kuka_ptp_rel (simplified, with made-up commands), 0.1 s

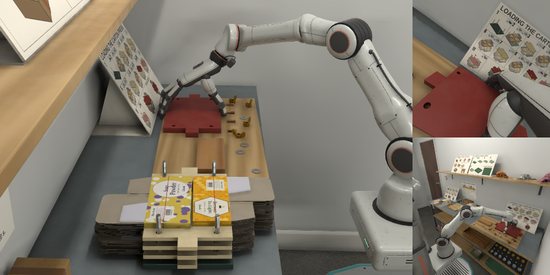R joints 43 34 71 18 60 -74, 663 -404 19, 1 5 -100, 100 -1 0, 136, tips 21 -33 165, 30 168 165, 6 168 167, -18 168 161, -39 153 142. Torso joints 272. Base. Camera 622 1372 759, 0 -91 -42, -100 0 1

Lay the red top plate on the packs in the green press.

PTP_REL {A1 -0.01, A2 -0.08, A3 -0.03, A4 -0.08, A5 0.10, A6 0.06}
